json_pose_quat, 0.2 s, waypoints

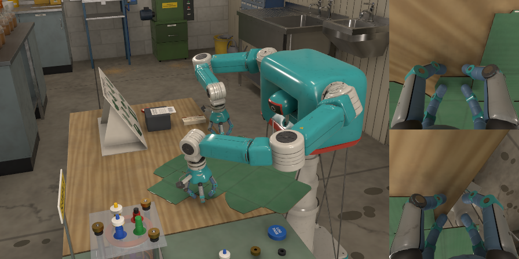R 300 -200 15, -13 -8 -99, -97 21 11, 38, tips 0 -25 123, 26 0 123, 0 26 123, -26 0 123. L 518 221 15, -13 -9 -99, 97 -21 -11, 39, tips 0 26 123, 25 0 123, 0 -27 123, -26 0 123. Base. Camera 815 1278 777, -23 -87 -43, -96 27 -3
{"right": {"position": [0.300, -0.200, 0.015], "rotation": [0.077, 0.628, -0.774, -0.011], "gripper": 0.038, "thumb": [0.000, -0.025, 0.123], "index": [0.026, 0.000, 0.123], "middle": [0.000, 0.026, 0.123], "ring": [-0.026, 0.000, 0.123]}, "left": {"position": [0.518, 0.221, 0.015], "rotation": [0.006, -0.775, -0.627, 0.080], "gripper": 0.039, "thumb": [0.000, 0.026, 0.123], "index": [0.025, 0.000, 0.123], "middle": [0.000, -0.027, 0.123], "ring": [-0.026, 0.000, 0.123]}, "base": [0.000, 0.000, 0.000]}

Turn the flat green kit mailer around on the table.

{"right": {"position": [0.300, -0.199, 0.012], "rotation": [0.079, 0.629, -0.774, -0.012], "thumb": [0.000, -0.026, 0.123], "ring": [-0.027, 0.000, 0.123]}, "left": {"position": [0.517, 0.220, 0.012], "rotation": [0.008, -0.775, -0.626, 0.082], "index": [0.026, 0.000, 0.123], "middle": [0.000, -0.027, 0.124]}}
